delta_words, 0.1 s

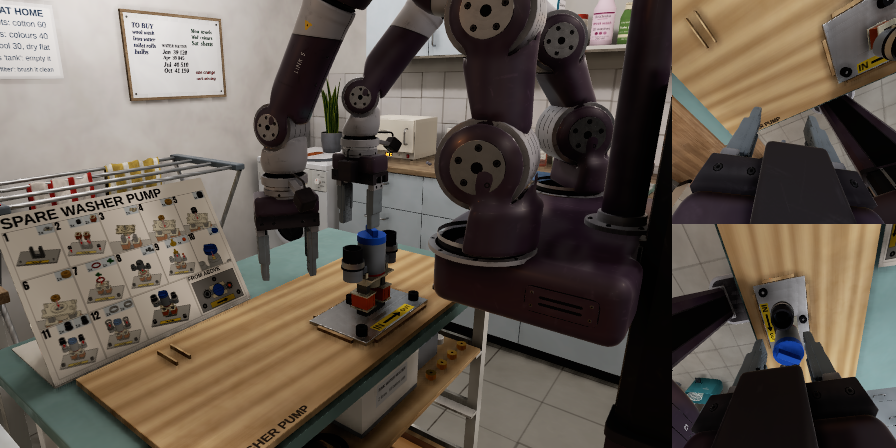R 41 255 877, -1 100 0, -78 0 63, 54. L -78 288 712, 0 100 0, 97 0 23, 63. Base. Camera 482, 0 29 96, 100 1 0

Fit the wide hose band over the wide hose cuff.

R right 28 up 14 away 33 tipaway 0 L away 1 tipaway 0 B500500500
